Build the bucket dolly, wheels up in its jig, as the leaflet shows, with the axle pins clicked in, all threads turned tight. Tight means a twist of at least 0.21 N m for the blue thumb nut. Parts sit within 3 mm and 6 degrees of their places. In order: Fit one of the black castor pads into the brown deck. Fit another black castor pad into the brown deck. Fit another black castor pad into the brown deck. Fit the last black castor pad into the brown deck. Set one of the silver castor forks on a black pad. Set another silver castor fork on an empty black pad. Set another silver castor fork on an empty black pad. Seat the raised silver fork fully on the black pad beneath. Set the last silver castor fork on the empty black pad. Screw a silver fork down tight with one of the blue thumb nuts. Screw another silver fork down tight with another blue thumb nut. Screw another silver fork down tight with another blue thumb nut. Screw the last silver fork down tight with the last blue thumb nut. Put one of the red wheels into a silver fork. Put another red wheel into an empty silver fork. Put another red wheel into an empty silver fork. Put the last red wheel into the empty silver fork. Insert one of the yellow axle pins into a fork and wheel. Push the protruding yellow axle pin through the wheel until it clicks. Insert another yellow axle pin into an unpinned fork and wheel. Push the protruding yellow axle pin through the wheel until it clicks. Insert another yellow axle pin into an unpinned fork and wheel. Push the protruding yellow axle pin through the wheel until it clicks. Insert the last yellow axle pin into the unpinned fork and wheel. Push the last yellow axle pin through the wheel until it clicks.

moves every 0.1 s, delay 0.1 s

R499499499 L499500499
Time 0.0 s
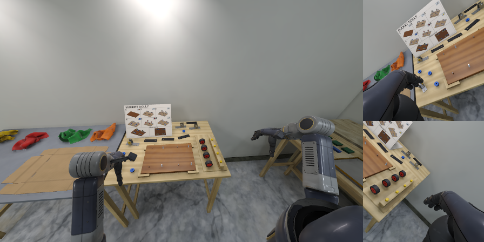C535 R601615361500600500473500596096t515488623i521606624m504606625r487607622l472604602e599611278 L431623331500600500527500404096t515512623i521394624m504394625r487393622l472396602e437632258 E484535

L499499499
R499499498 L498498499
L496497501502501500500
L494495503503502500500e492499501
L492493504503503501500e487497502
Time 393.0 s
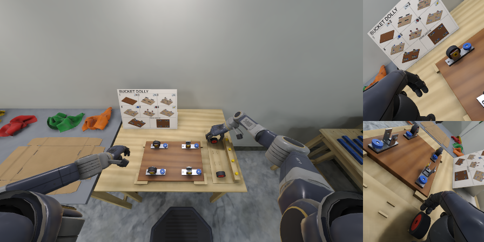C549 R555678365500600501400500500062t515508624i524585625m506585625r490540566l479539560e587595299 L423655319500600500500500400042t515482624i524425625m506424625r490460566l479460559e371568244 E500549

R499500498t500504500i500495500m500496500
Rt500505500m500495500
R500500499t500505500i500495500m500495500
R500500499t500504500i500495500m500495500
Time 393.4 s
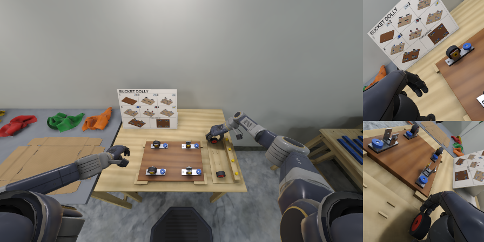C549 R554679365500600501400500501053t515512624i524580625m506581625r490540566l479539560e587595299 L423655319500600500500500400042t515482624i524425625m506424625r490460566l479460559e371568244 E500549

R500500499t500504500i500495500m500495500
Rt500504500i500495500m500495500
R501500498t500500499i500499500m500499500
Rt500508499i500497500m500497499r500500499l500500499
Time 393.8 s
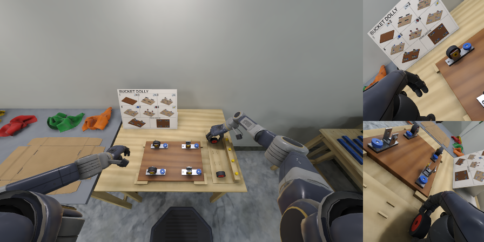C549 R554679365500600501400500500047t515514624i524577625m506577626r490540566l479539560e587596299 L423655319500600500500500400042t515482624i524425625m506424625r490460566l479460559e371568244 E500549

Rt501516498i499493499m500493498r500500497l500500497
R501500499t502520497i499490498m500490497
Rr500500497l501500497
Rt502520496i499488498m499489497r500500497
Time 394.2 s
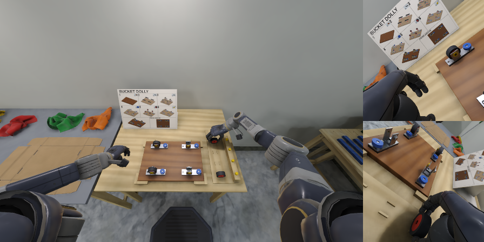C549 R554679365500600501400500500045t515516624i524576625m507576625r490540563l479539557e586596299 L423655319500600500500500400042t515482624i524425625m506424625r490460566l479460559e371568244 E500549

R500499499i499489499l501501498
R500493499r500500497l500500498
R499487498
R492482496t501521496i499489498m500490498r500501497l500500498e512491498
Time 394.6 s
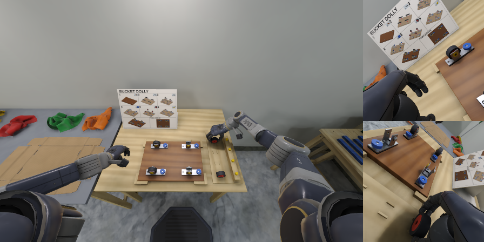C549 R554676365500600501400500500044t515516624i523576626m506576625r490540560l479540554e588595298 L423655319500600500500500400042t515482624i524425625m506424625r490460566l479460559e371568244 E500549

R482479495
R470479492
R460481490r499501498l500501498
R455483489e500495503
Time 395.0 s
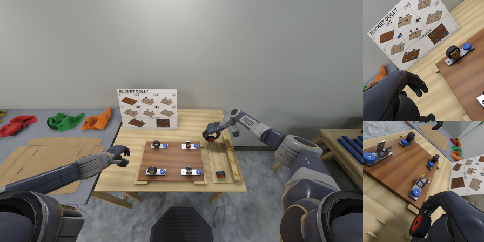C549 R542668362500600501400500500044t515516624i523576625m506576625r490541557l479540552e593592297 L423655319500600500500500400042t515482624i524425625m506424625r490460566l479460559e371568244 E500549

R453485489e496493507
R453486488r500502499l500501499e494493508
R455487488501500501500e492494509
R458491489e489496510
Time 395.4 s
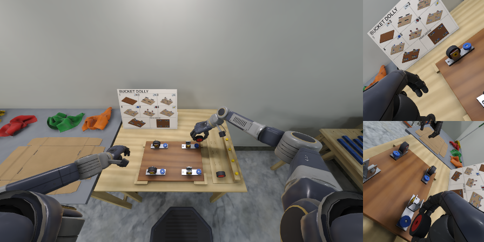C549 R521662357500600501400500500044t515516624i523575625m506576625r490543556l478542551e591588300 L423655319500600500500500400042t515482624i524425625m506424625r490460566l479460559e371568244 E500549

R465495491
R476501494
R486505496
R494505497
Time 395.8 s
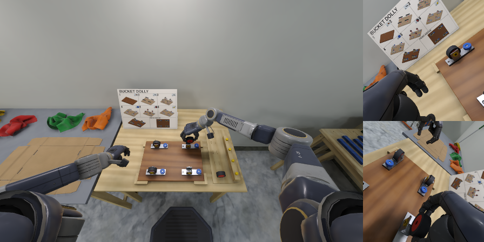C549 R510662355500600501400500500044t515516624i523575625m506576625r490543556l478542551e586589303 L423655319500600500500500400042t515482624i524425625m506424625r490460566l479460559e371568244 E500549

hold
hold
hold
hold
R500500500499500500500
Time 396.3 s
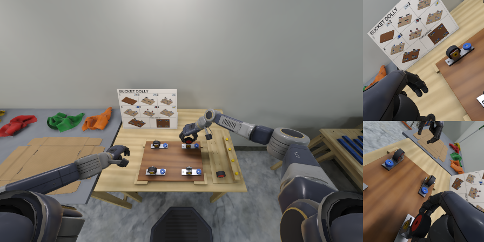C549 R509663355500600501400500500044t515516624i523575625m506576625r490543556l478542551e586589303 L423655319500600500500500400042t515482624i524425625m506424625r490460566l479460559e371568244 E500549

R500501500498500500500
R500500500
hold
R501501499
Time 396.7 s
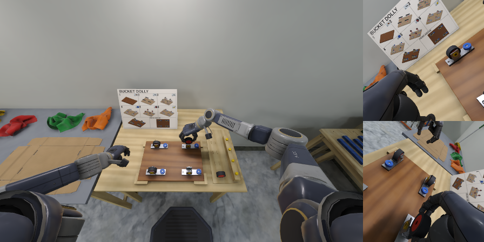C549 R509663355500600500400500501044t515516624i523575625m506576625r490543556l478542551e585589304 L423655319500600500500500400042t515482624i524425625m506424625r490460566l479460559e371568244 E500549

R501502499
R501503499
R500503499
hold
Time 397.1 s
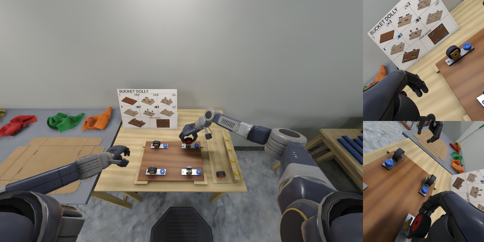C549 R509664355500600500400500501044t515516624i523575625m506576625r490543556l478542551e584590304 L423655319500600500500500400042t515482624i524425625m506424625r490460566l479460559e371568244 E500549

hold
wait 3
R502499498
hold
hold
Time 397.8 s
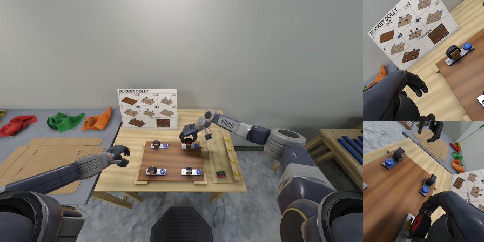C549 R509665355500600500400500501044t515516624i523575625m506576625r490543556l478542551e585590303 L423655319500600500500500400042t515482624i524425625m506424625r490460566l479460559e371568244 E500549

Rt500521496
hold
R500500499
R501505499
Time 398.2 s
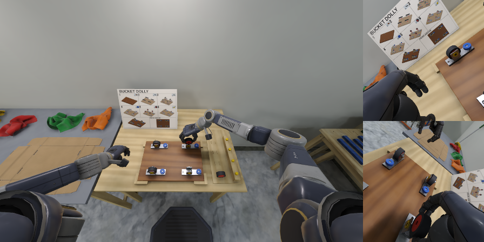C549 R509665355500600500400500500044t514516624i523575625m506576625r490543556l478542551e584590303 L423655319500600500500500400042t515482624i524425625m506424625r490460566l479460559e371568244 E500549

R501509499
R501511499
R501511499
R501512499e494503501
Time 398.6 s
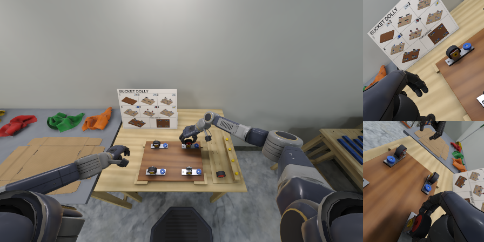C549 R509669355500600499400500500044t514516624i523575625m506576625r490543556l478542551e583593303 L423655319500600500500500400042t515482624i524425625m506424625r490460566l479460559e371568244 E500549

R500511499e493503502
R500507499
R501504499
hold
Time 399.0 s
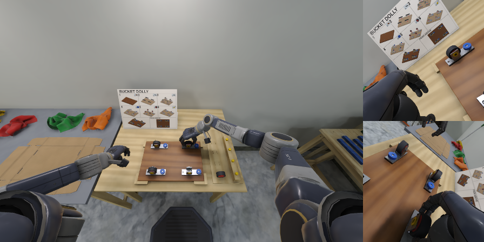C549 R509674355500600500400500500044t514516624i523575625m506576625r490543556l478542551e581595303 L423655319500600500500500400042t515482624i524425625m506424625r490460566l479460559e371568244 E500549

hold
Rt503521496
hold
Rt502516498i500492499m500493499
Rt500505500i500497500m500498500
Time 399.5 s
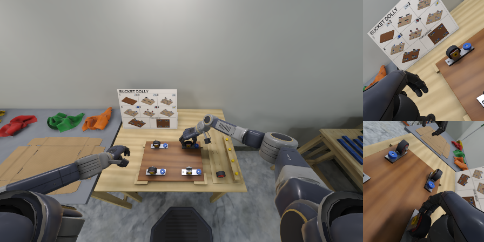C549 R509674355500600500400500500044t515516624i523575625m506576625r490543556l478542551e581595303 L423655319500600500500500400042t515482624i524425625m506424625r490460566l479460559e371568244 E500549

Rt499499500i500501500m500501500
Rt499498500i500502500m500502500
Rt499498500i500503500m500503500
Rt500497500i500504500m500504500
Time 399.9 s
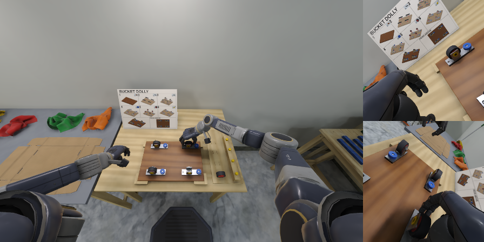C549 R509674355500600500400500500049t514513625i524577626m506578626r490543556l478542551e581595303 L423655319500600500500500400042t515482624i524425625m506424625r490460566l479460559e371568244 E500549

Rt500494500i500508500m500507500r500498504l500498504
Rt501495500i500506500l500499503
Rt501497500r500498507l501498505
Rr500500504l501499503
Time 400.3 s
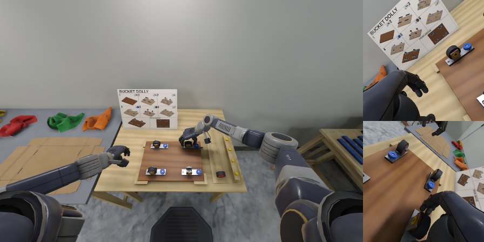C549 R509674355500600500400500500061t514508625i524585626m506585626r490541559l478540554e581595303 L423655319500600500500500400042t515482624i524425625m506424625r490460566l479460559e371568244 E500549

R500499499r500500504
R500493499r500500502l500500502
R501486498r500500502
R505480495r500500502l500500502
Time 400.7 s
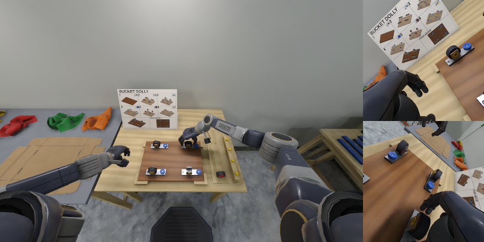C549 R509672355500600500400500501062t515508625i524585626m506585626r490541564l478539557e583593303 L423655319500600500500500400042t515482624i524425625m506424625r490460566l479460559e371568244 E500549

R510476490
R520477480r500499501l501500502e529486489
R529481470
R533486465500500500500
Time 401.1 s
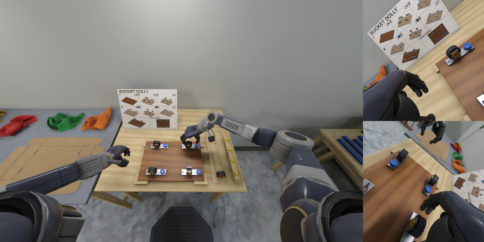C549 R516662349500600500400500500062t515508625i524585626m506585626r490540566l479539559e595588297 L423655319501600500500500400042t515482624i524425625m506424625r490460566l479460559e371568244 E500549

R534490463
R535494463t500501500e533494466
R535497464e530493464
R534499464e526495461
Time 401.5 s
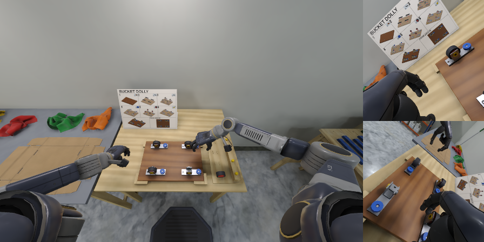C549 R530658333500600501400500501062t515508625i524585626m506585626r490540566l479539560e610585282 L423655319500600500500500400042t515482624i524425625m506424625r490460566l479460559e371568244 E500549

R534501464e523497458
R535505464500500500500e519498457
R534508465e516497457
R530510469
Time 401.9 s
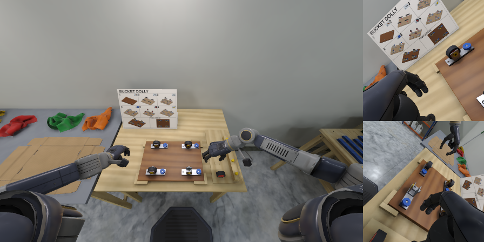C549 R545660318500600501400500501061t515508625i524585626m506585626r490540566l479539560e619584262 L423655319500600500500500400042t515482624i524425625m506424625r490460566l479460559e371568244 E500549

R524513474
R515516484
R507515492
R502509497
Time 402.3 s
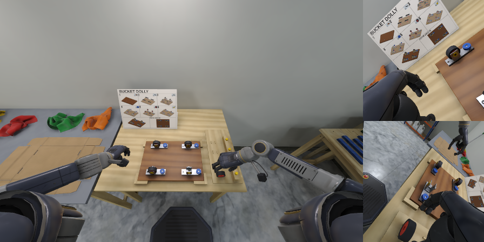C549 R554666309499600501400499501061t515508625i524585626m506585626r490540566l479539560e620586253 L422655320500600500500500400042t515482624i524425625m506424625r490460566l479460559e371568245 E500549

hold
hold
hold
hold
hold
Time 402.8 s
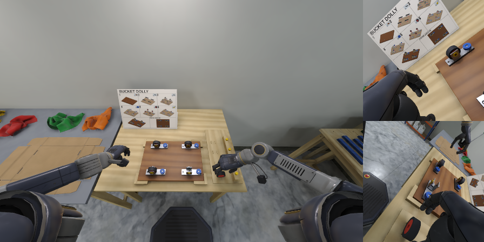C549 R554667308500600500400500501061t515508625i524585626m506585626r490540566l479539560e620587253 L423655319500600500500500400042t515482624i524425625m506424625r490460566l479460559e371568244 E500549

R499500500
hold
hold
hold
R500507499
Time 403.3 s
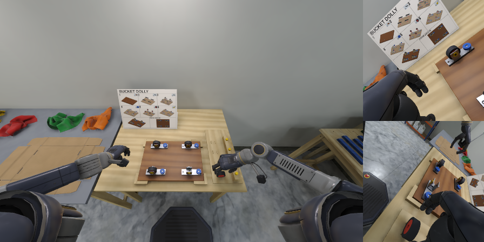C549 R554668308500600500400500501061t515508625i524585626m506585626r490540566l479539560e620587253 L423655319500600500500500400042t515482624i524425625m506424625r490460566l479460559e371568244 E500549

R500515500
R500519500
R500518500e496508503
R500515499e497506503
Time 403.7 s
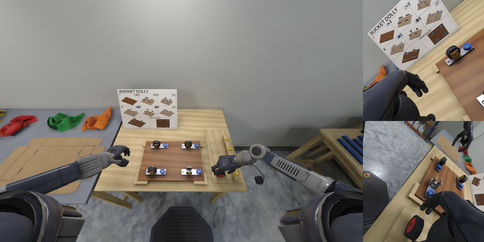C549 R554674309500600500400500501061t515508625i524585626m506585626r490540566l479539560e618591254 L423655319500600500500500400042t515482624i524425625m506424625r490460566l479460559e371568244 E500549

R501511499e497505502
R500506499
hold
hold
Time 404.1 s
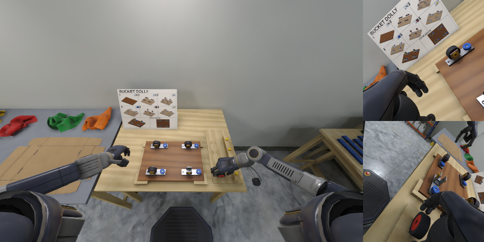C549 R554678309500600500400500501061t515508625i524585626m506585626r490540566l479539560e617593254 L423655319500600500500500400042t515482624i524425625m506424625r490460566l479460559e371568244 E500549

hold
Rt500504500i500496500m500495500
R501500499
R501501499t500504500i500496500m500495500
R500501499t500504500i500495500m500494500
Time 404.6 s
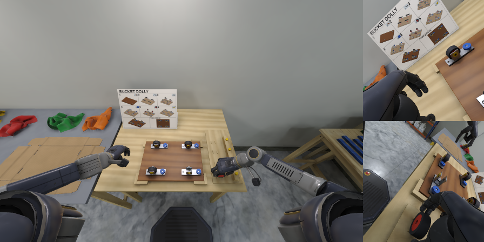C549 R554679309500600500400500501053t515512625i524581626m506580626r490540566l479539560e617593254 L423655319500600500500500400042t515482624i524425625m506424625r490460566l479460559e371568244 E500549

Rt500504500i500495500m500494500
Rt500504500i500495500m500500499
Rt500499500i500494500
R501501499t500506499i500497499m500495499l500500499
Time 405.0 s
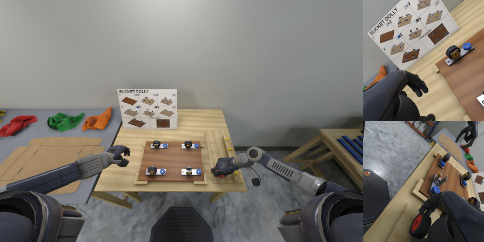C549 R554679309500600500400500501048t515514625i524577626m506578625r490540566l479539560e617593254 L423655319500600500500500400042t515482624i524425625m506424625r490460566l479460559e371568244 E500549

Rt501515498i499494499m500491499r500500497l500500497
Rt502522496i499491498m500489498
R501499499t502520496r500500497l501500497
R500493499t501520496i499489498m499488497r500500497l501501498
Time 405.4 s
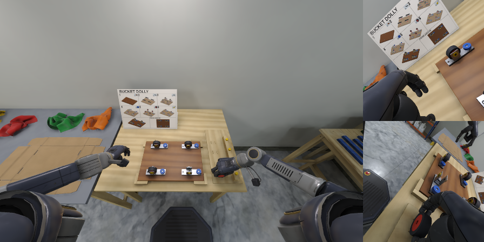C549 R554679309500600500400500501044t515517624i524576625m507576625r490540563l479539557e617593254 L423655319500600500500500400042t515482624i524425625m506424625r490460566l479460559e371568244 E500549

R498487500r500500497l501501498
R491482500r500500497l500500498
R482480500
R470480502m500489497r500501497l500500498e500492519
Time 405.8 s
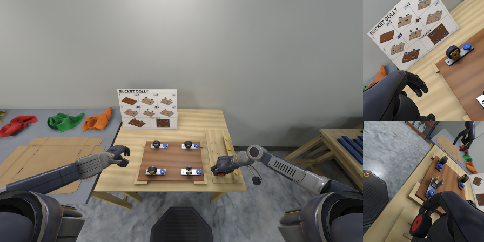C549 R550672309500600500400500501044t515516624i524576625m506576625r490540560l479540554e618590256 L422655319500600500500500400042t515482624i524425625m506424625r490460566l479460559e371568244 E500549

R460482503e497494528
R454484502e493497532
R453485502r499501498l500501498e489499534
R453486503e485501536
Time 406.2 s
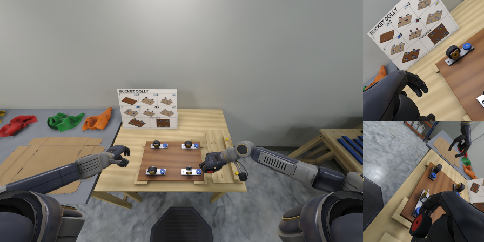C549 R531665310500600500400500501044t515516624i524576625m506576625r490541557l479540552e615588269 L423655319500600500500500400042t515482624i524425625m506424625r490460566l479460559e371568244 E500549

R454488502e482503536
R458490501r500502499l500501499e481504532
R464494502e481505527
R475501501
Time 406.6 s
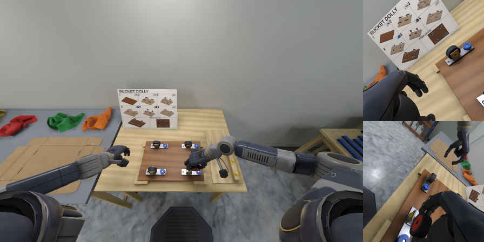C549 R513661312500600500400500501044t515516624i524576625m506576625r490543556l478542551e607589284 L423655319500600500500500400042t515482624i524425625m506424625r490460566l479460559e371568244 E500549

R486506500
R494505499
hold
R501500499501500500500
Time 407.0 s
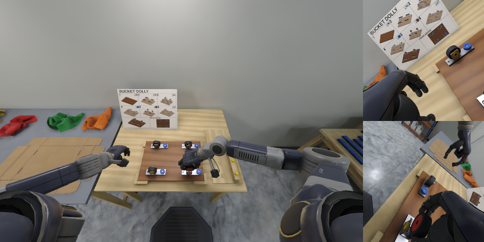C549 R509663312500600500400500501044t515516624i524576625m506576625r490543555l478542550e604591286 L423655319500600500500500400042t515482624i524425625m506424625r490460566l479460559e371568244 E500549

hold
hold
R501501500
R500502500
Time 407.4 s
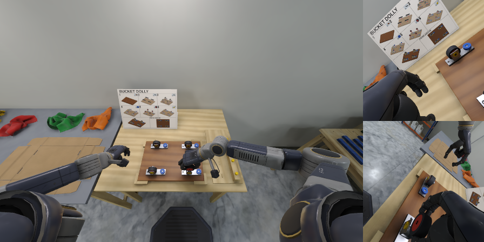C549 R509663312500600501400500501044t515516624i524576625m506576625r490543555l478542550e604591286 L423655319500600500500500400042t515482624i524425625m506424625r490460566l479460559e371568244 E500549

R500502500
hold
R501501499
R500502499
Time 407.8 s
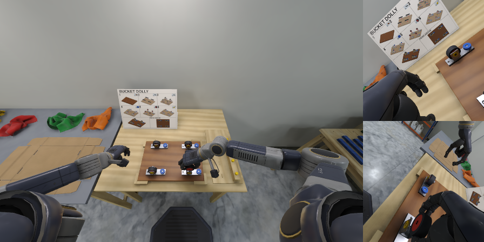C549 R509664312500600501400500501044t515516624i524576625m506576625r490543555l478542550e604592286 L423655319500600500500500400042t515482624i524425625m506424625r490460566l479460559e371568244 E500549

R500503499
R501503499
hold
hold
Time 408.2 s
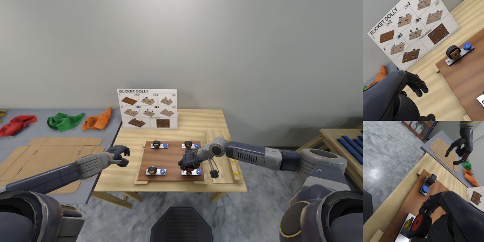C549 R509665312500600501400500501044t515516624i524576625m506576625r490543555l478542550e603593286 L423655319500600500500500400042t515482624i524425625m506424625r490460566l479460559e371568244 E500549

hold
R500505499
R500510499
R500512499
R500511499
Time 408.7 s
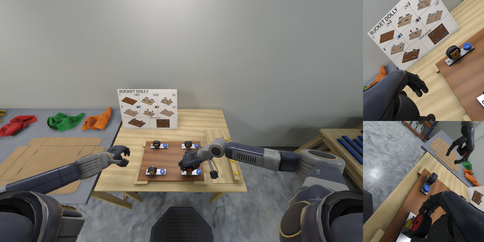C549 R509668313500600501400500501044t515516624i524576625m506576625r490543555l478542550e603595285 L423655319500600500500500400042t515482624i524425625m506424625r490460566l479460559e371568244 E500549

R501511499
R501511498
R500508498
R500504500
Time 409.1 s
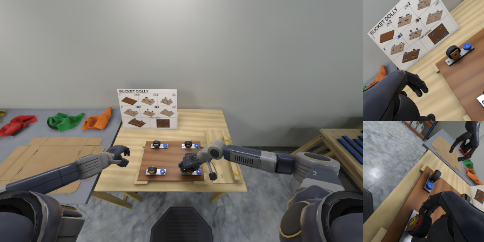C549 R509673312500600501400500501044t515516624i524576625m506576625r490543555l478542550e601597285 L423655319500600500500500400042t515482624i524425625m506424625r490460566l479460559e371568244 E500549

hold
R501500499
hold
hold
R500499499t500515497i499492499m500491497
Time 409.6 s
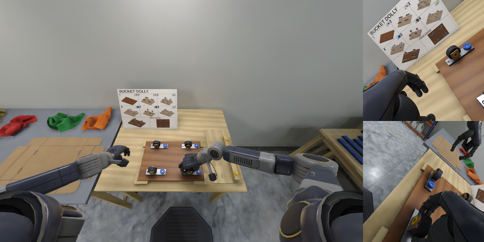C549 R509674312500600501400500501044t515516624i524576625m506576625r490543555l478542550e601597284 L423655319500600500500500400042t515482624i524425625m506424625r490460566l479460559e371568244 E500549

Rt500505500i500497500m500497500
Rt500499500i500501500m500501500
Rt500499500i500503500m500503500
Rt500498500i500504500m500504500
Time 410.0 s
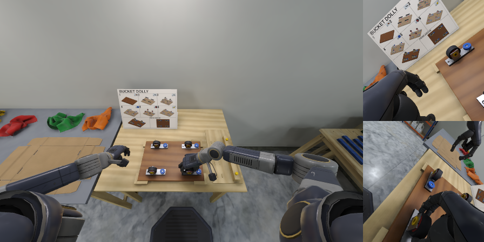C549 R509674312500600501400500501048t515514624i524577625m506577625r490543555l478542550e601597285 L423655319500600500500500400042t515482624i524425625m506424625r490460566l479460559e371568244 E500549

Rt500497500i500504500m500504500
Rt500494500i500506500m500507500r500498504l500498504
Ri500505500r500499503l500499503
Rt500497500r500498506l501498505
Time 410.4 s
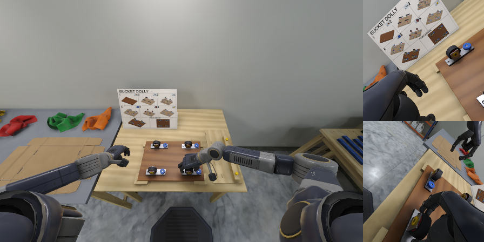C549 R509674312500600501400500501058t515510624i524583625m506583625r490542558l478541552e601597285 L423655319500600500500500400042t515482624i524425625m506424625r490460566l479460559e371568244 E500549

Rl501499503
R501499499i500501500
R501495499r500500502l500500502
R500489499r500500502e502492504
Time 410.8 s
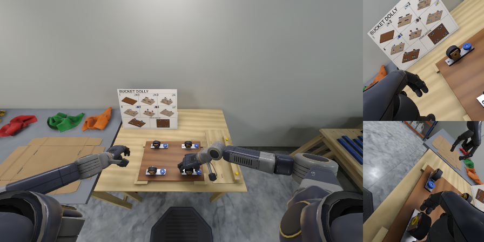C549 R509674312500600501400500501062t515508624i524585625m506585625r490540562l479539556e602597285 L423655319500600500500500400042t515482624i524425625m506424625r490460566l479460559e371568244 E500549

R500484499r500500502l500500502
R501482499r500500502
R501483499r500500502l501500502
R501487499
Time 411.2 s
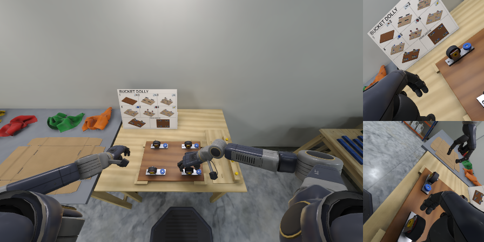C549 R509667312500600501400500501062t515508624i524585625m506585625r490540565l478539558e603593286 L423655319500600500500500400042t515482624i524425625m506424625r490460566l479460559e371568244 E500549

R500492499
hold
hold
hold
